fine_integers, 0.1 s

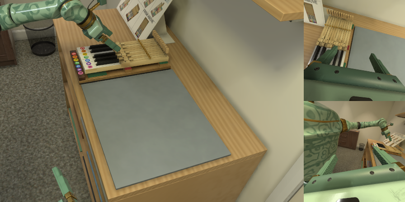R 395 -62 241, -41 91 -7, 83 41 38, 110. L 575 571 207, 68 18 -71, 25 -97 0, 99. Base. Camera 548 -386 814, 16 71 -69, 99 -12 10
39524,-6170,24084,-6514,-16540,-11528,11000,57529,57083,20711,-27976,-3621,-11428,9894,0,0,0

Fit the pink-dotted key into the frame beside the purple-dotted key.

39545,-6158,24078,-6523,-16544,-11531,11000,56407,55648,21899,-28023,-3632,-11371,10460,4,-13,-2
